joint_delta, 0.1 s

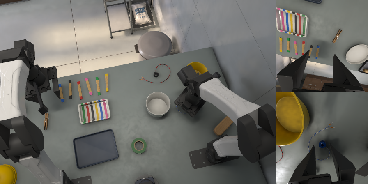R joints 13 -7 133 54 91 -113, 304 -286 829, 2 -1 -100, -80 -59 -1, 46. L joints 0 24 73 82 88 2, 396 294 927, 0 -4 -100, -3 100 -4, 75. Camera 24 20 1757, 36 -8 -93, -22 -98 -1

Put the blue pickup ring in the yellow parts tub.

R505510518471500505500
